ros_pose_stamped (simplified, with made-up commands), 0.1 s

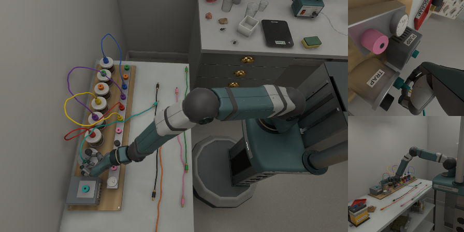R 798 147 120, 88 -40 -26, 41 91 -3, 2, tips 17 34 106, 18 57 108, 6 45 63. Base. Camera 478 358 994, -5 -44 -90, -100 -1 6
pose: {position: {x: 0.7977, y: 0.1466, z: 0.1196}, orientation: {x: 0.155, y: 0.779, z: -0.140, w: 0.592}}
gripper: {position: 0.0017}
thumb: {thumb_x: 0.0170, thumb_y: 0.0344, thumb_z: 0.1059}
index: {index_x: 0.0183, index_y: 0.0573, index_z: 0.1084}
middle: {middle_x: 0.0062, middle_y: 0.0449, middle_z: 0.0628}
base: {forward: 0.0000, left: 0.0000, turn_left: 0.000}

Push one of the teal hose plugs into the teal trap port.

pose: {position: {x: 0.7952, y: 0.1440, z: 0.1054}, orientation: {x: 0.154, y: 0.781, z: -0.142, w: 0.589}}
gripper: {position: 0.0000}
thumb: {thumb_x: 0.0202, thumb_y: 0.0484, thumb_z: 0.0981}
index: {index_x: 0.0218, index_y: 0.0419, index_z: 0.0983}
middle: {middle_x: 0.0063, middle_y: 0.0449, middle_z: 0.0629}
base: {forward: -0.0001, left: 0.0000, turn_left: 0.000}
